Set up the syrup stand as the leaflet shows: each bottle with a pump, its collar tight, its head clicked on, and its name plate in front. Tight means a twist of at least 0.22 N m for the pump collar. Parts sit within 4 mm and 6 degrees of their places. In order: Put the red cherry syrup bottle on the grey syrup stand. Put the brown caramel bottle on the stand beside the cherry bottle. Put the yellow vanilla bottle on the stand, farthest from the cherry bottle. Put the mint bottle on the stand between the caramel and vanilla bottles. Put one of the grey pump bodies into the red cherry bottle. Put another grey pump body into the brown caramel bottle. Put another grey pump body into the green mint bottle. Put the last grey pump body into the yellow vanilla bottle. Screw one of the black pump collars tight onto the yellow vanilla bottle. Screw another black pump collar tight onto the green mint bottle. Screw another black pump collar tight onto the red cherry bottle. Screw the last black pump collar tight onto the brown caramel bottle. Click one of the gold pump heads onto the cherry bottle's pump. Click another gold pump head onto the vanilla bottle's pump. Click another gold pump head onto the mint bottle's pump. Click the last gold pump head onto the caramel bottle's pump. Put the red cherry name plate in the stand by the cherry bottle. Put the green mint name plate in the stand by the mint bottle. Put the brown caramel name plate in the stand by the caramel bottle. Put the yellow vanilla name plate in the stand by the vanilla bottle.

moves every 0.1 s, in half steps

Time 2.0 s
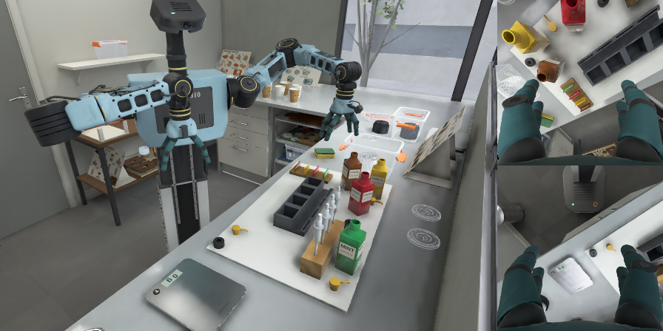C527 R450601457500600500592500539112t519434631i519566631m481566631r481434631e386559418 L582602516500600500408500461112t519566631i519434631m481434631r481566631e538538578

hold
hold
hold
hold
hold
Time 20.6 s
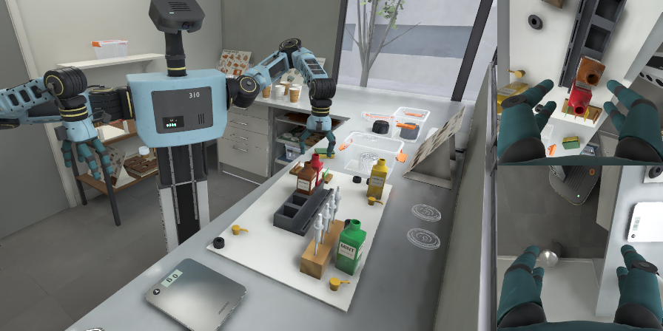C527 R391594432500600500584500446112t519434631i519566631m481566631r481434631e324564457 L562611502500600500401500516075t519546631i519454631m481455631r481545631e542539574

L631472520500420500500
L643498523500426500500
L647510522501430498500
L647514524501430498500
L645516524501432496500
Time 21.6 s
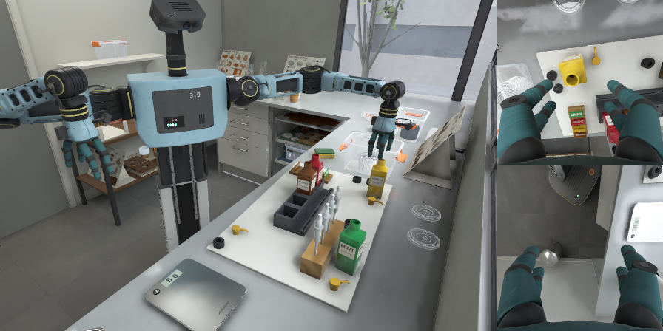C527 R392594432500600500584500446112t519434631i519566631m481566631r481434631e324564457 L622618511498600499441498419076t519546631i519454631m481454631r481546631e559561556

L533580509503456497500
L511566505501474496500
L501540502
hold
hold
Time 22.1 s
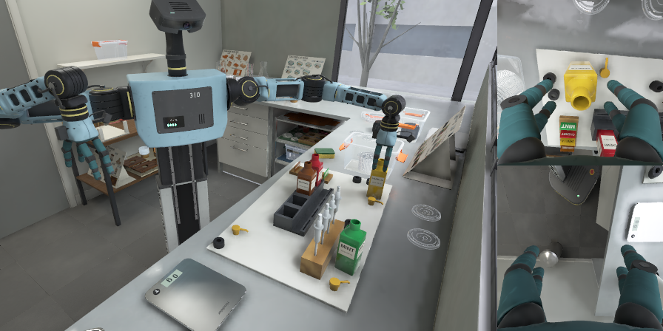C527 R392594432500600500584500446112t519434631i519566631m481566631r481434631e324564457 L625629512499600499455499411076t519546631i519454631m481454631r481546631e560569553

hold
hold
L498520501502500499500t500495500i500504500m500505500r500495500
L498540501
L498554501i500504500
R498500501 L498552501t500499500i500501500m500501500r500499500
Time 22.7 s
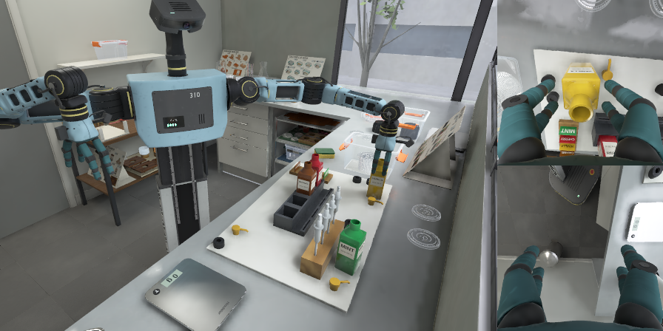C527 R392594432500600500584500446112t519434631i519566631m481566631r481434631e324564457 L625635511500600501455500411068t519541631i519457631m481458631r481542631e560571552

L498534501t500494500i500509500m500509500r500491500
Lt500499500i500503500m500501500r500498500
Lt500494500i500508500m500508500r500492500
Lt500495500
Lt500498500i500501500m500502500r500498500
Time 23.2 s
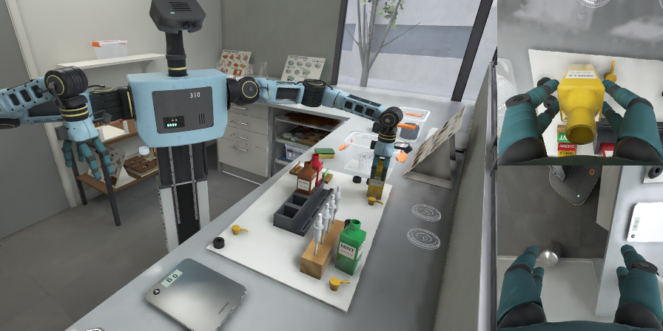C527 R392594432500600500584500446112t519434631i519566631m481566631r481434631e324564457 L625640511500600501454501411056t519536631i519464631m481465631r481536631e561573551

Lt500492499i500513498m500513498r500487498
Lt500480495i500530491m500530491r500469491
Lt500469490i500545481m500545480r500454480
L498498501t500469489i500545479m500545478r500453478
Lm500545479
Lt500471490r500455479
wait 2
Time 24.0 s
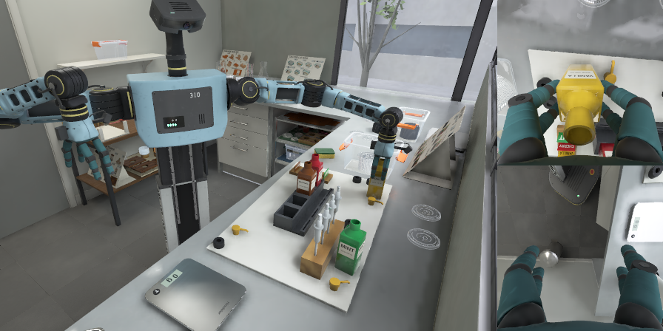C527 R392594432500600500584500446112t519434631i519566631m481566631r481434631e324564457 L625640511500600501455501411048t519532630i519468631m481468631r481532631e561573551

L498476501498504499500
L496454501498510499500
L487426496500524500500
L468406487500540500500
L437406472501556498500
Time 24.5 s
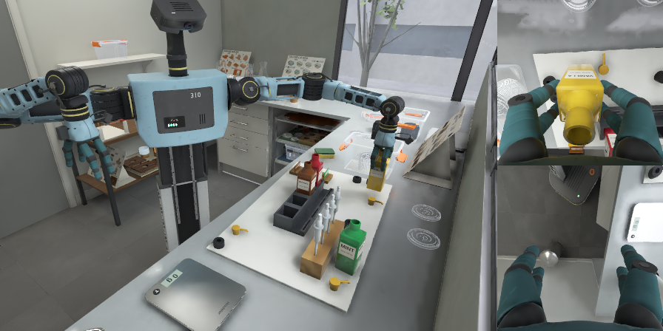C527 R392594432500600500584500446112t519434631i519566631m481566631r481434631e324564457 L623630510500600500443501418048t519532630i519468631m481468631r481532631e560567554

L407422460500564500500
L382452448499564502500
L371476443499560502500
L365492441499558502500
L365496440501556502500
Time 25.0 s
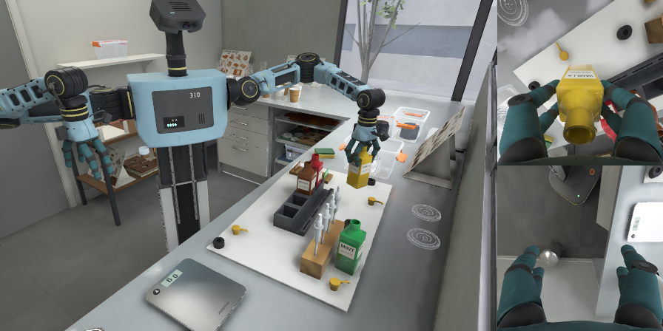C527 R392594432500600500584500446112t519434631i519566631m481566631r481434631e324564457 L597620497502600501410502457048t519532630i519468631m481468631r481532631e555550560

L363496439501556504500
L363496439499556504500
L363496439499556504500
L363496439499556502500
L364498437499556502500
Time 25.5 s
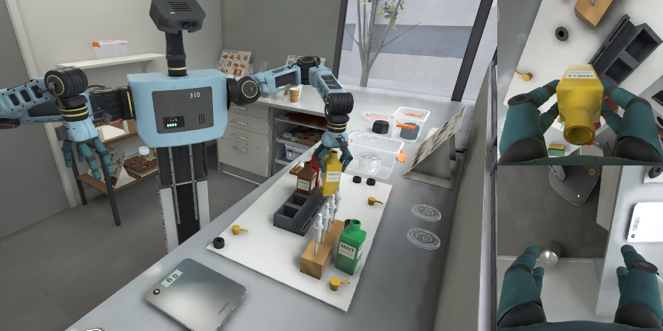C527 R392594432500600500584500446112t519434631i519566631m481566631r481434631e324564457 L567620483502600501400502499048t519532630i519468631m481468631r481532631e556552559

L366498438499556502500
L368498438499556504500e524674428
L372498439499554504500e510662403
L381500444498552501500e501614401
L394506450498548499500e499560408
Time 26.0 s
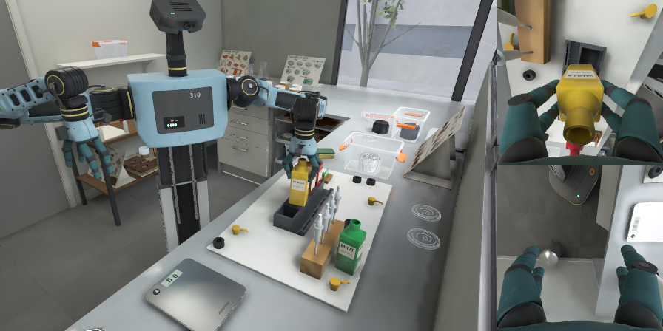C527 R392594432500600500584500446112t519434631i519566631m481566631r481434631e324564457 L539621470501600501408501540048t519532630i519468631m481468631r481532631e561583542

L428520469500536500500e500520442
L463532485499522502500e500504477
L488528499499510502500
hold
hold
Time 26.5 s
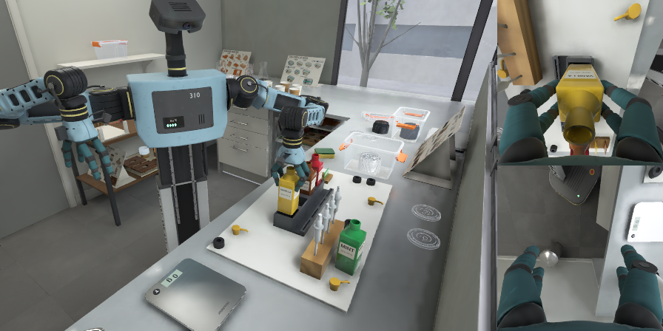C527 R392594432500600500584500446112t519434631i519566631m481566631r481434631e324564457 L532626466501600501415501552048t519532630i519468631m481468631r481532631e561586535

hold
hold
L499504502
L499512502
L501518502
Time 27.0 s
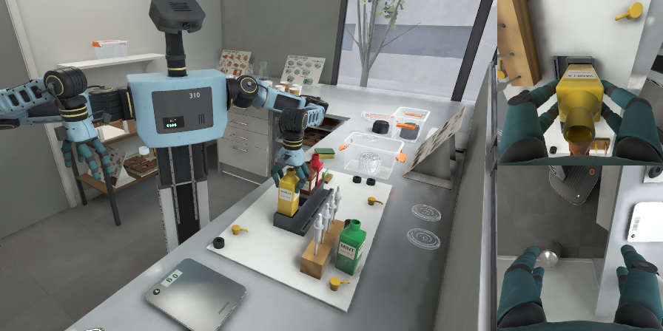C527 R392594432500600500584500446112t519434631i519566631m481566631r481434631e324564457 L532627466501600501415500552048t519532630i519468631m481468631r481532631e561586536

L499520502
L499528502
L497534503
L499540504
L499538504
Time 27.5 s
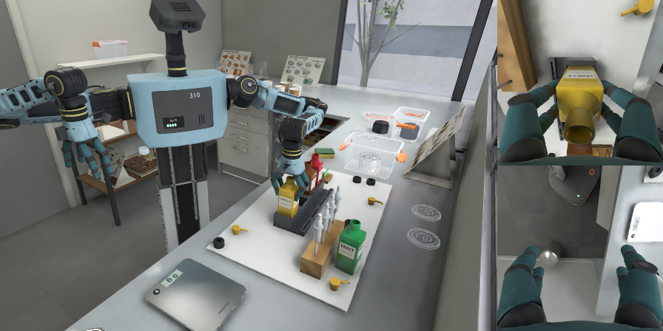C527 R392594432500600500584500446112t519434631i519566631m481566631r481434631e324564457 L532636466501600501415500552048t519532630i519468631m481468631r481532631e560587537

L499524502
hold
L498500501
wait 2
Lt500485497i500525493m500525493r500475493
L499498502t500501500i500501500m500499500r500499500
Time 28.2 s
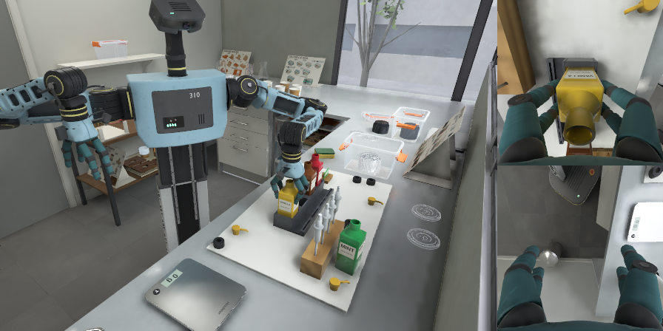C527 R392594432500600500584500446112t519434631i519566631m481566631r481434631e324564457 L532638466501600500414501552048t519532630i519468631m481468631r481532631e560588537

Lt500502500i500498500m500498500r500502500
L499494502t500504500i500496500m500496500r500504500
L499478502t500510500i500490500m500490500r500510500
L499456502t500511500i500488500m500489500r500511500
L499434502t500507500i500492500m500492500r500508500
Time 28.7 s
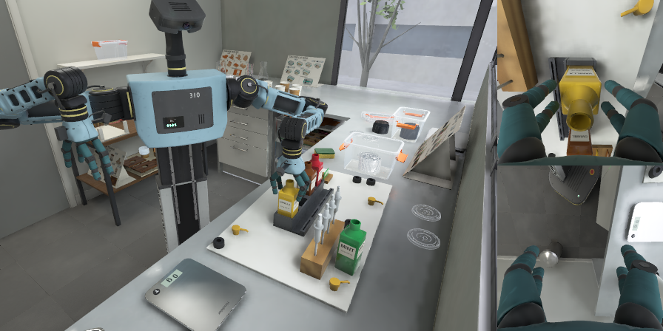C527 R392594432500600500584500446112t519434631i519566631m481566631r481434631e324564457 L532633466501600500414501552070t519544630i519457631m481458631r481543631e560587537

L500416500499494502500i500497500r500503500
L507398491499474502500t500500501m500499500e505480468
L517388476500452500500t500502501i500498500m500498500r500502500e507468452
L537400448500436500500e506462435
L556420424502428501500e503456424
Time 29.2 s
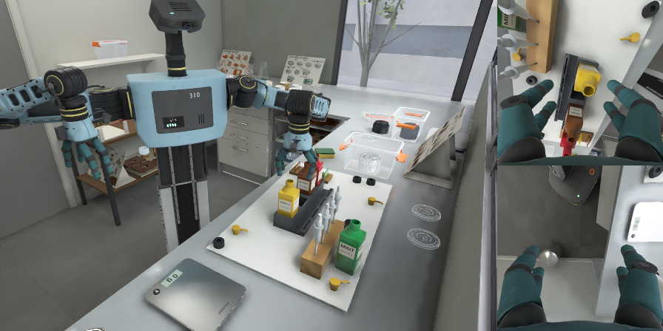C527 R392594432500600500584500446112t519434631i519566631m481566631r481434631e324564457 L537611460500600500403500525075t519546631i519454631m481455631r481545631e562582530

L571452403502430501500e499456423
L578476393500436500500e493454421
L583490388499440498500e486456417
L584496386497440497500
L584502386497440495500
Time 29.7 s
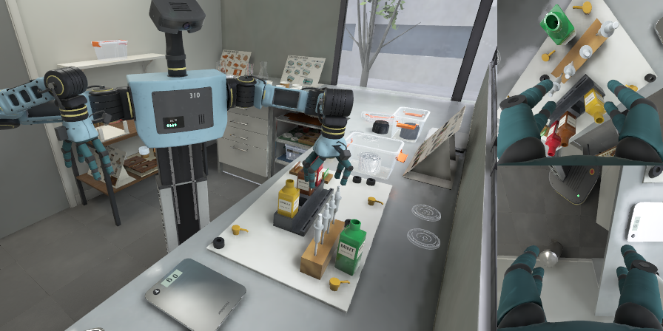C527 R392594432500600500584500446112t519434631i519566631m481566631r481434631e324564457 L554607436498600502403499476076t519546631i519454631m481454631r481546631e559573511

L581512388497438495500
L574538398497432495500
L563566414497428495500
L545586442497434495500
L528592468497446495500
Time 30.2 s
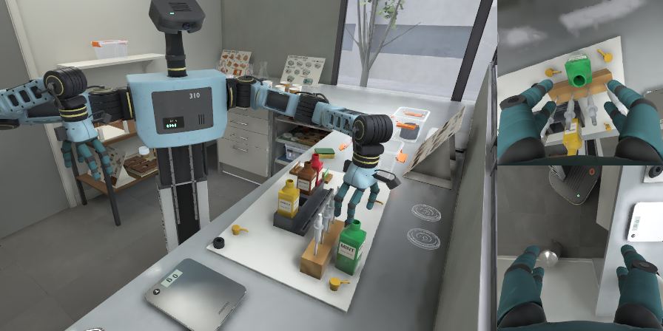C527 R392594432500600500584500446112t519434631i519566631m481566631r481434631e324564457 L568619416498600502427500431076t519546631i519454631m481454631r481546631e548571489

L513582489497466495500
L506566500497482495500
L501540502
hold
L499506502
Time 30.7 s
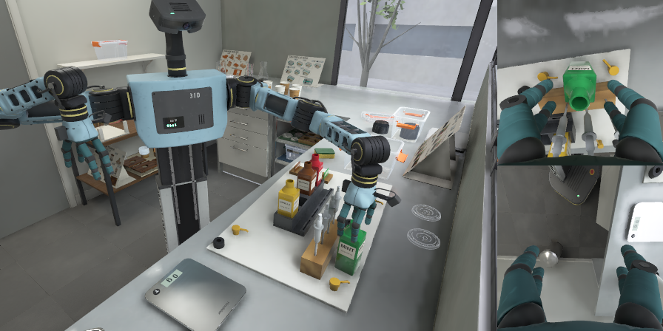C527 R392594432500600500584500446112t519434631i519566631m481566631r481434631e324564457 L569629415500600500436500423076t519546631i519454631m481454631r481546631e546576488

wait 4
L501498504
hold
hold
hold
L499520504499498502500t500496500i500505500m500505500r500495500
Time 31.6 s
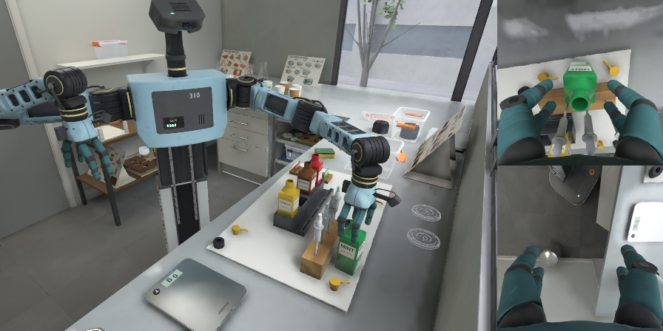C527 R392594432500600500584500446112t519434631i519566631m481566631r481434631e324564457 L570630415500600500436500423076t519546631i519454631m481454631r481546631e546576488

L498542506
L498554506t500496500i500505500m500505500r500495500
L499550504t500500499i500501500m500501500r500499500
L499534504t500493500i500511500m500511500r500489500
Lt500498500i500502500m500501500r500498500
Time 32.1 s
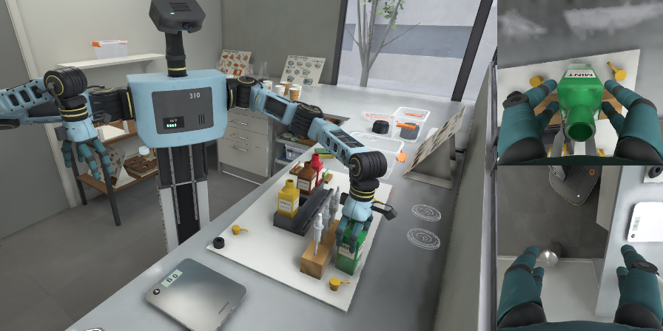C527 R392594432500600500584500446112t519434631i519566631m481566631r481434631e324564457 L570639415499600500436500423066t519542631i519459631m481460631r481540631e545580487

L501504504t500493500i500511499m500510499r500490499
Lt500495500i500505500m500505500r500495500
Lt500488500i500505500
Lt500495500i500500501m500501500r500501500
Lt500495499i500510499m500510499r500490499
Lt500484496i500530492m500530492r500472493
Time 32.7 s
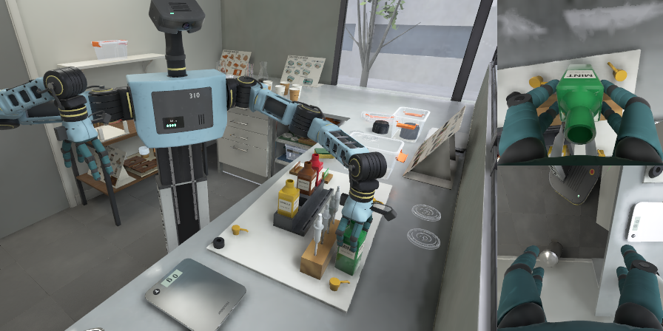C527 R391594432500600500584500446112t519434631i519566631m481566631r481434631e324564457 L570640415499600500436500423052t519534631i519466631m481466631r481535631e545580488

Lt500472490i500545480m500545481r500456482
Lt500468488i500548476m500547476r500452477
Lm500546477
hold
Lr500453478
L499498502498498499500
hold
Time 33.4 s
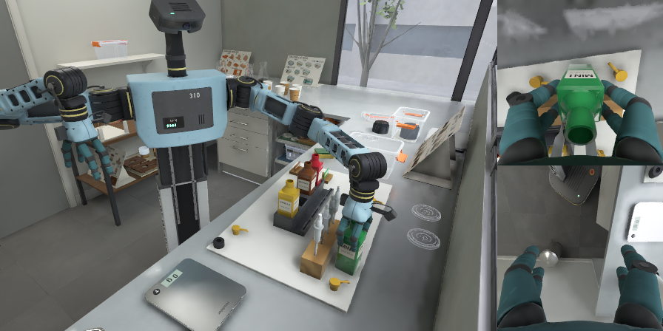C527 R392594432500600500584500446112t519434631i519566631m481566631r481434631e324564457 L570640415500600500437500422048t519532630i519468631m481469631r481533631e545580488

hold
L499476504
L499450504
L499418502
L497390503
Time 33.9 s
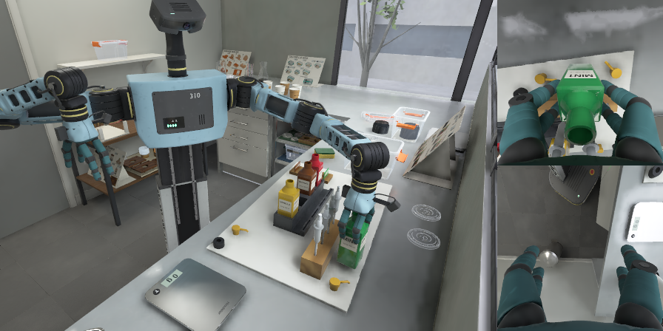C527 R392594432500600500584500446112t519434631i519566631m481566631r481434631e324564457 L570631415500600500437500422048t519532630i519468631m481469631r481533631e546578489

L497368503
L496352505500502500500
L496344505500510500500
L495344511500520500500
L487352532500540500500
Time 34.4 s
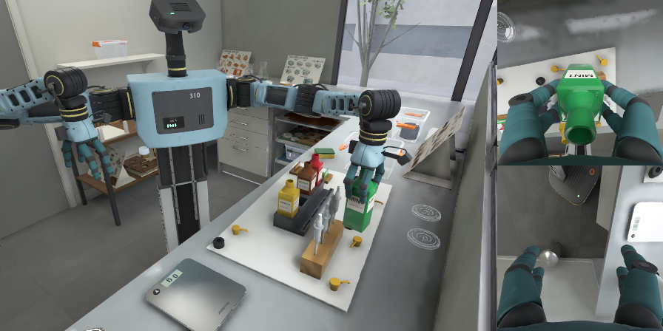C527 R392594432500600500584500446112t519434631i519566631m481566631r481434631e324564457 L570599416500600500431500427048t519532630i519468631m481469631r481533631e546564487

L475366559500558500500
L463400596500568500500e557470585
L454436626500568500500t500470490e571476619
L447472645502564501500e566476643
L443490650503560503500e550486641
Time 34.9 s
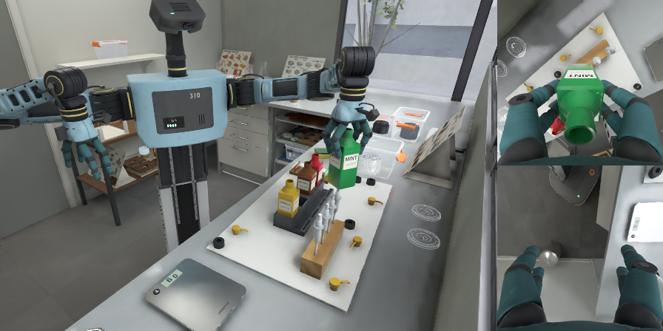C527 R392594432500600500584500446112t519434631i519566631m481566631r481434631e324564457 L561582439502600498405501469048t519532630i519468631m481469631r481533631e558556508

L440498649505558504500e535502634
L438500647505558505500e523514627
L441502645503560503500e512518622
L443510644503562503500
L449540631503568503500
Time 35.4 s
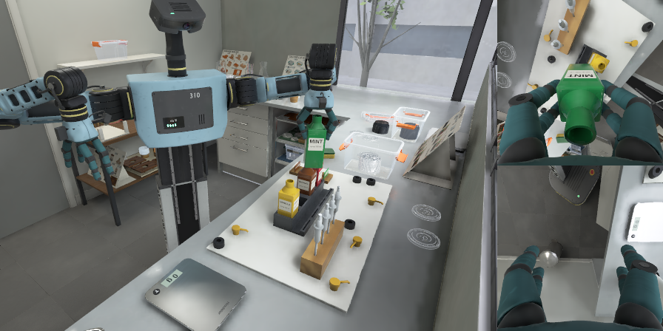C527 R392594432500600501584500446112t519434631i519566631m481566631r481434631e324564457 L548584471501600498401501515048t519532630i519468631m481469631r481533631e563559538

L454570612503570503500
L468596576503564503500
L482604543504550501500
L491604518504530501500
L494598507501514502500
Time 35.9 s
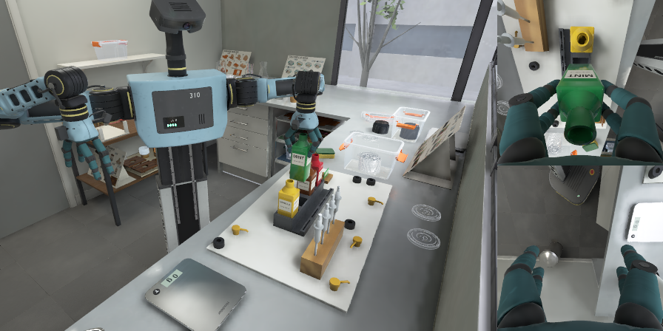C527 R392594432500600500584500446112t519434631i519566631m481566631r481434631e324564457 L543606484500600500414500551048t519532630i519468631m481469631r481533631e559566556

L497594503
L497590503
L497576503
L497558503
L499534504
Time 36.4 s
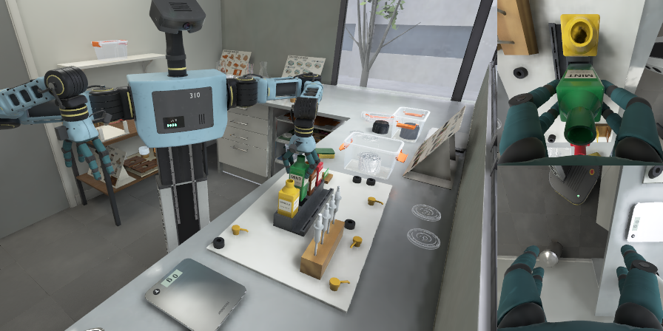C527 R392594432500600500584500446112t519434631i519566631m481566631r481434631e324564457 L543625484499600500415499552048t519532630i519468631m481469631r481533631e558567558

hold
hold
hold
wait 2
L496496499
L497494497
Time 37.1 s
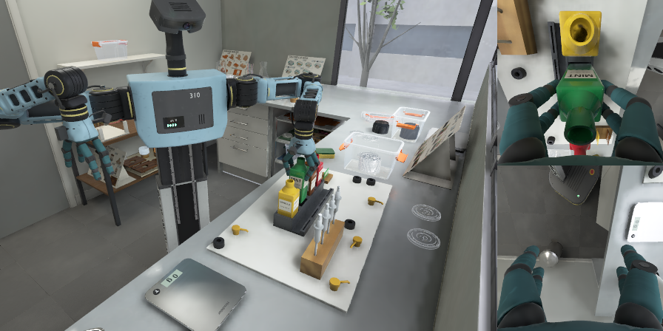C527 R392594432500600500584500446112t519434631i519566631m481566631r481434631e324564457 L543626484499600500415499552048t519532630i519468631m481469631r481533631e558568559

hold
hold
hold
L499504504501500498500
L499514504
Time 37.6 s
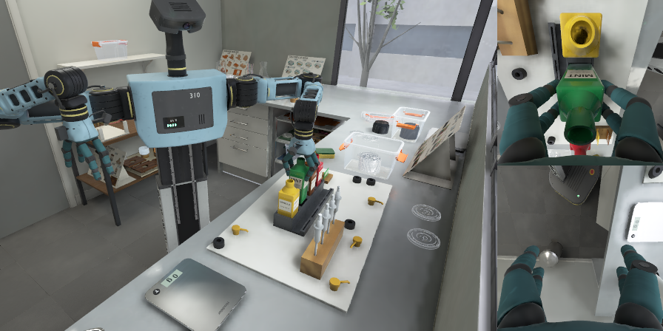C527 R392594432500600500584500446112t519434631i519566631m481566631r481434631e324564457 L543626483500600500415500552048t519532630i519468631m481469631r481533631e558568558

L499520502
L498520501
L498526501
L497534503
L499540502
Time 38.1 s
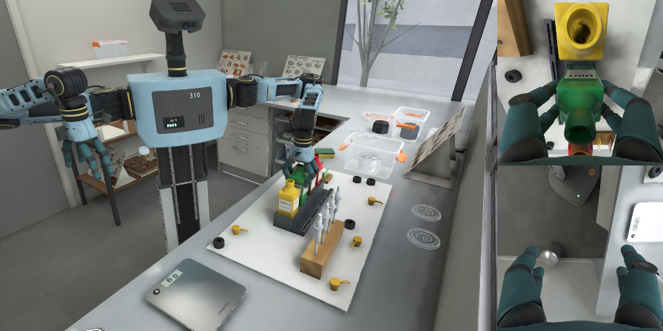C527 R392594432500600500584500446112t519434631i519566631m481566631r481434631e324564457 L543632483500600501415500552048t519532630i519468631m481469631r481533631e559568557

L499538502
L498524501
hold
L497500503
hold
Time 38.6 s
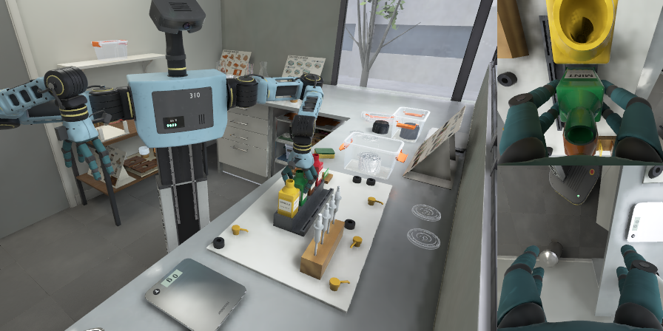C527 R392594432500600500584500446112t519434631i519566631m481566631r481434631e324564457 L543638483500600500415500552048t519532630i519468631m481469631r481533631e559569556

hold
Lt500477494i500538485m500537485r500463486
L499496502t500492499i500514497m500514497r500486498
Lt500501500i500499500m500499500r500501500
Lt500503500i500497500m500497500r500503500
Lt500505500i500495500m500495500r500505500
Lt500511500i500488500m500488500r500511500
Li500490500
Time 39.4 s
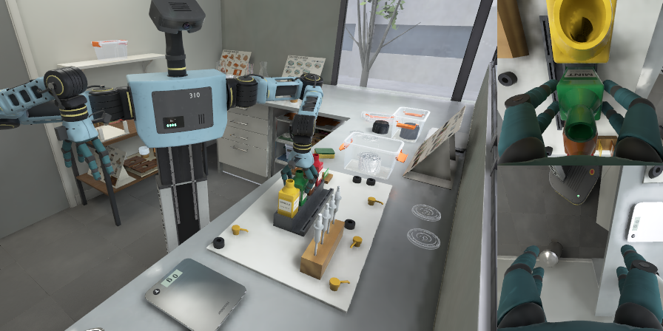C527 R392594432500600500584500446112t519434631i519566631m481566631r481434631e324564457 L543638483500600500415500552065t519541631i519460631m481460631r481541631e559568557

Lt500506500i500493500m500493500r500506500
Li500498500
hold
R499494502
R499486502e501488498 Le501490498
R499476502e500476500 Le502478494
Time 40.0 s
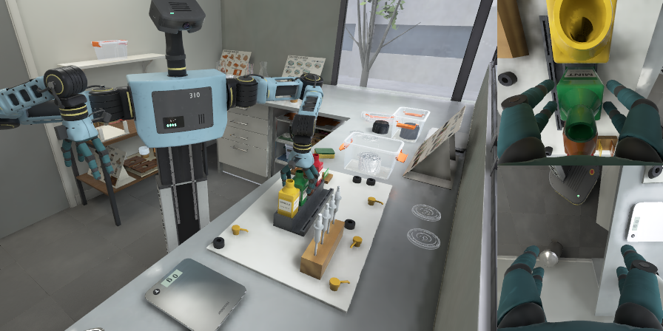C527 R392593432500600500584500446112t519434631i519566631m481566631r481434631e324564457 L543638483500600500415500552072t519545631i519456631m481456631r481544631e559568557

R499468504e499466502 L499500502e502468492
R499462504e500460500 Le503464490
R498458501e500456500 Le503462488
R498456501e500454500 Le503462488
R498456501e500456500 Le503462488
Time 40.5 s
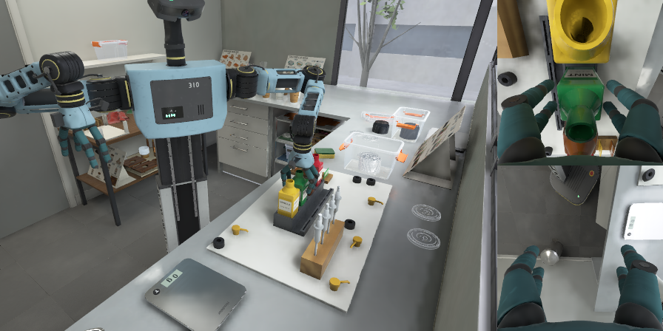C527 R392584432500600500584500446112t519434631i519566631m481566631r481434631e324555457 L543638483500600501415500552072t519545631i519456631m481456631r481544631e560560554

R499460502e501462498 L498498501e503466488
R499468502e501468498 Le503472490
R499478502e501478498
hold
hold
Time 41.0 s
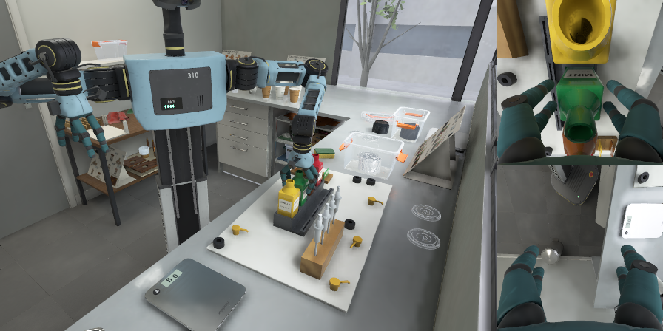C527 R392578432500600500584500446112t519434631i519566631m481566631r481434631e324548457 L543638483500600501415500552072t519545631i519456631m481456631r481544631e560555552

hold
L499478502
L499456502
L502432501498494499500
L505418495500490500500t500493501i500505500m500505500r500494500
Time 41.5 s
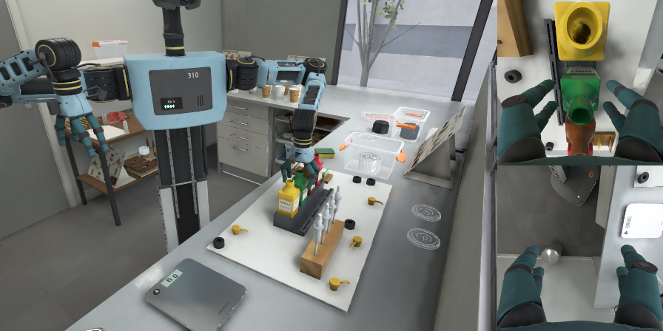C527 R392578432500600500584500446112t519434631i519566631m481566631r481434631e324548457 L543631483500600500414500551072t519545631i519456631m481456631r481544631e560554555

L519406476500484500500t500487501i500512500m500512500r500488500
L533402455500480500500t500488500
R499498502 L553414430500476500500t500488500i500512500m500512500r500488500
L566434411500476500500i500512500m500512500r500488500
Re501500498 L577452397500478500500t500495500i500505500m500505500r500495500e518494405
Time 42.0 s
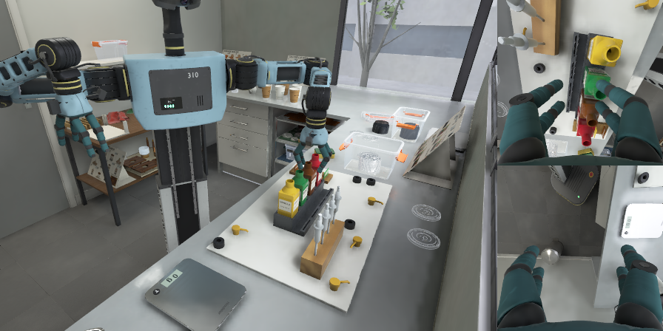C527 R392578432500600500584500446112t519434631i519566631m481566631r481434631e324548457 L550614474500600500408500539045t519530631i519468631m481468631r481532631e562552548

L579468395500478500500t500495500i500506500m500506500r500494500e513492400
L572482406501480498500t500495499i500505499m500505499r500495499e507492408
L558498425499482498500t500490497i500515496m500515496r500485496
L536520454499488498500t500499500i500501500m500501500r500498500
L516534480
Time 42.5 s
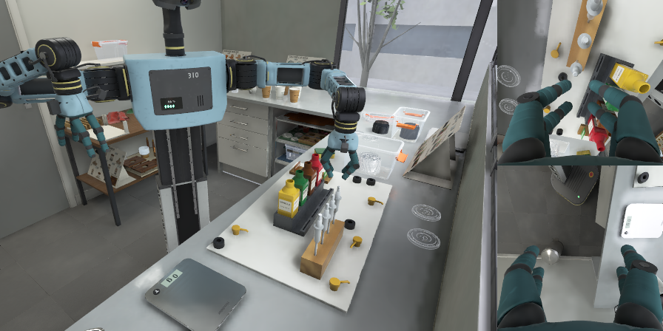C527 R392578432500600500584500446112t519434631i519566631m481566631r481434631e324548457 L566610453499600501403499524022t519520630i519481630m481482630r481519630e563552529

L505530495
hold
L499504502t500501500i500499500m500499500r500502500
hold
hold
